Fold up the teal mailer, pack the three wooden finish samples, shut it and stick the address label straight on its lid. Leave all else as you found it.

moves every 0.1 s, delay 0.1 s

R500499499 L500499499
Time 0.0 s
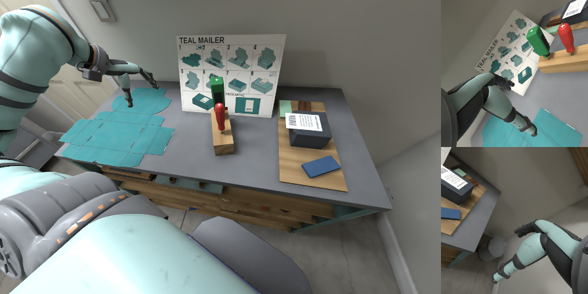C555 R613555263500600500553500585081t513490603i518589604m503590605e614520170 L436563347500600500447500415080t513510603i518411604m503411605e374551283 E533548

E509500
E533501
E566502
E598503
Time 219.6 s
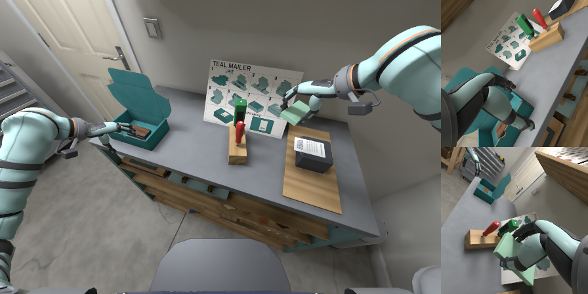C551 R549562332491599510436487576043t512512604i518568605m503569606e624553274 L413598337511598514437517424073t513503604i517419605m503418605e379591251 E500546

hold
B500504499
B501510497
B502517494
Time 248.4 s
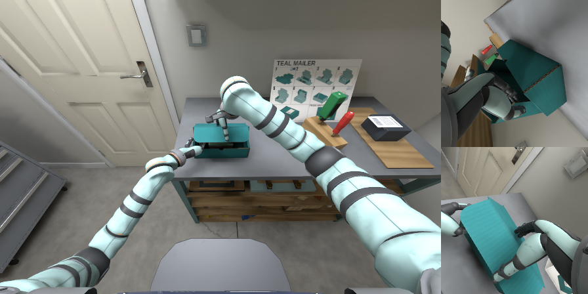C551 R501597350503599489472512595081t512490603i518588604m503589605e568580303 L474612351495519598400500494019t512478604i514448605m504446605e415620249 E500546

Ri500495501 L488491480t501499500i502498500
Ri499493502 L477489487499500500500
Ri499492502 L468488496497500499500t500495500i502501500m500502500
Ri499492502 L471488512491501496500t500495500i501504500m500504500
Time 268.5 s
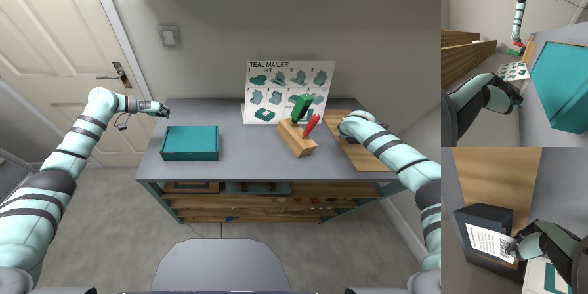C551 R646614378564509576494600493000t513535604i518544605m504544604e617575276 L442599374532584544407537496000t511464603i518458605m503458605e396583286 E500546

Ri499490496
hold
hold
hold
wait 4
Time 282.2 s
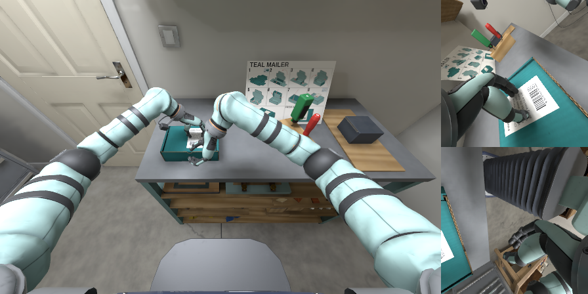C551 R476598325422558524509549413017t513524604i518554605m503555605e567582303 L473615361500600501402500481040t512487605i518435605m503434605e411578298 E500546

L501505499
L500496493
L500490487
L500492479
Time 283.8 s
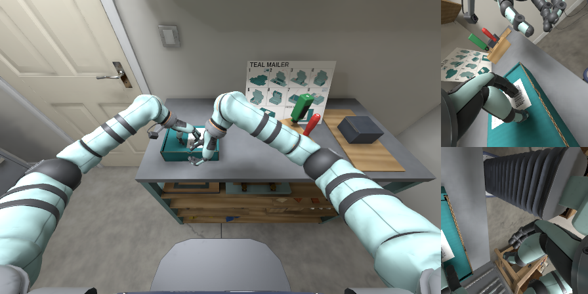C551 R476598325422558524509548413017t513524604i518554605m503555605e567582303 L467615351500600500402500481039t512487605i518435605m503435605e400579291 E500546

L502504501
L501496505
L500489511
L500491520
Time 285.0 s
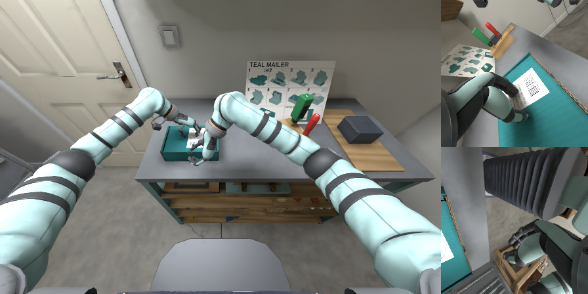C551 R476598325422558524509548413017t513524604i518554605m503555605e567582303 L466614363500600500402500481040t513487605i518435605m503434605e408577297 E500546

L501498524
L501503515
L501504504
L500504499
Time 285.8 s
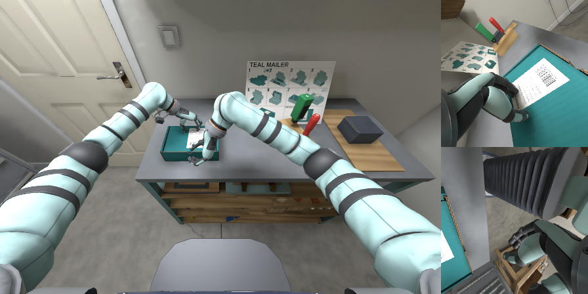C551 R476598325422558524509549413017t513524604i518554605m503555605e567582303 L466615371501600500402501481040t512487605i518435605m503434605e415575302 E500546

R502499499 L498491498
R504498499 L494479496m501500501
R512496496 L482474491
R520494492 L469476486
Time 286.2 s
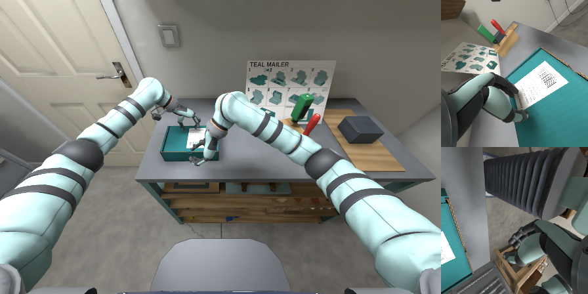C551 R477598324422558524509548413017t513524604i518554605m503555605e568582302 L464610369500600500402500481040t512487605i518435605m504434605e413573301 E500546

R526493490 L460478482
R528493490 L455480480m499500500
R529493491 L454481480
R530493492e524501491 L454481481
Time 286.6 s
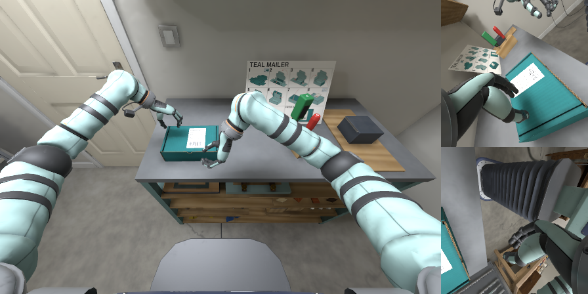C551 R489595321422557525508549413017t513524604i518554605m503555605e578582301 L446601362500600501402500481039t512487605i518435605m504435606e399570295 E500546

R530494492e524501490 L453482481
R528494491 L457483482
R517495494 L474488489
R506497498 L491495495
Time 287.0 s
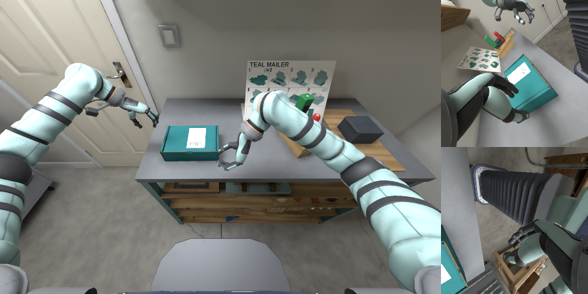C551 R501593318422557525508549413017t513524604i518554605m503555605e590581296 L428594355500600501402500481039t512487605i518435605m503435606e386565285 E500546

R502499500
hold
hold
hold
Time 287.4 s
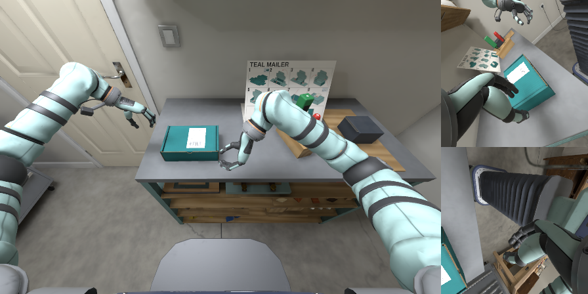C551 R501593318422558524509548413017t513524604i518554605m503555605e591581296 L427594355500600500402500481039t512487605i518435605m503435606e385565284 E500546

R500498497
hold
R501499498
hold
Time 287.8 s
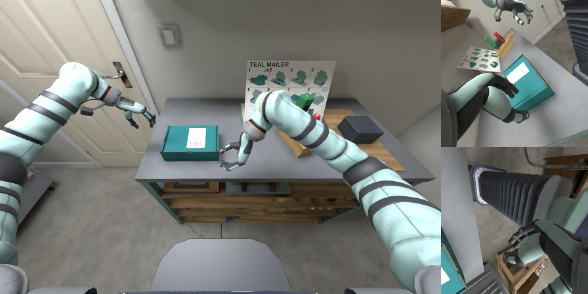C551 R501593317422558524509548413017t513524604i518554605m503555605e591581296 L426594355500600500402500481039t512487605i518435605m503435606e385564284 E500546

hold
hold
hold
hold
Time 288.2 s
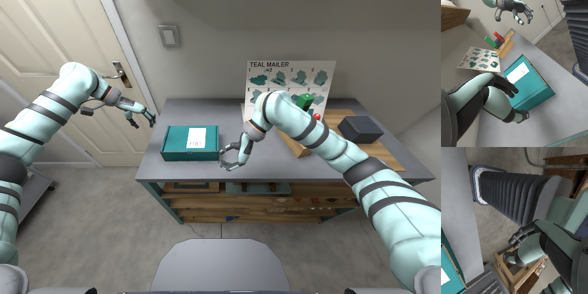C551 R501593317422558524509548413017t513524604i518554605m503555605e591581296 L427594355500600500402500481039t512487605i518435605m503435606e385564284 E500546

hold
hold
hold
hold
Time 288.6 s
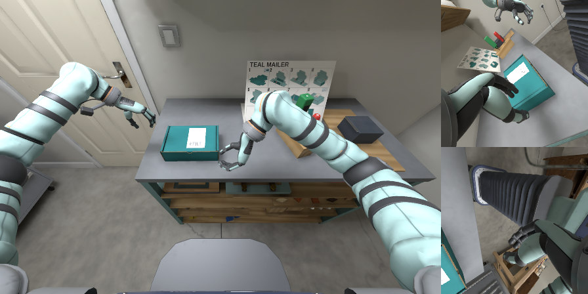C551 R501593317422558524509548413017t513524604i518554605m503555605e591581296 L427594355500600500402500481039t512487605i518435605m503435606e385564284 E500546

done
